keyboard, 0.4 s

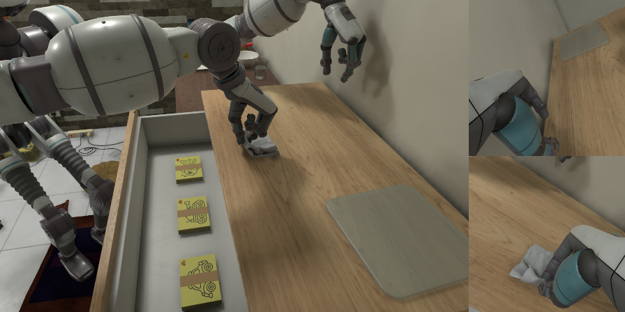R 30 392 567, -18 98 1, 97 17 20, 0, tips 22 49 152, 25 68 154, 9 56 79. L 285 297 757, 1 100 0, -58 0 82, 22, tips 21 -28 153, 22 -88 155, 9 -54 93. Camera 1377, 1 62 79, 100 -1 0

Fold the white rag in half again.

R> d19 r19 w3 i1 l5 L> s1
